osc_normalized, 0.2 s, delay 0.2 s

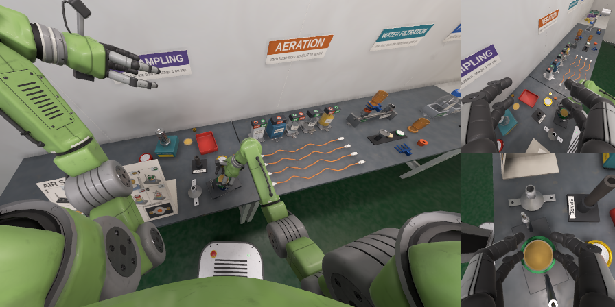R 437 61 93, -8 49 -87, 99 17 0, 40, tips 18 -28 146, 18 28 146, -18 33 147, -18 -33 147. L 517 250 570, 62 -54 -57, -66 -75 0, 85, tips 18 50 147, 18 -50 147, -18 -50 147, -18 50 147. Base. Camera 105 3 780, 57 2 -82, 3 -100 0

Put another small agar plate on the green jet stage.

[0.000, 0.000, 0.000, 0.000, 0.000, 0.000, 0.27, 0.000, -0.031, 0.000, 0.000, 0.032, 0.000, 0.000, 0.038, 0.000, 0.000, -0.030, 0.000, 0.000, 0.000, 0.000, 0.000, 0.000, 0.000, -0.35, 0.000, 0.000, 0.000, 0.000, 0.000, 0.000, 0.000, 0.000, 0.000, 0.000, 0.000, 0.000, 0.000, 0.000, 0.000]
